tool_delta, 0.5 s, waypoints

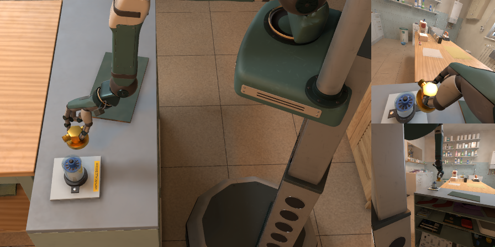R -300 1150 806, -24 88 -40, -86 0 51, 20, tips 16 23 124, 14 71 125, 7 45 63. Base. Camera 2120, 2 81 59, 100 -2 0

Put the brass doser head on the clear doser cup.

R554480530506501489485t502526492i504476493m500500500 B500500500
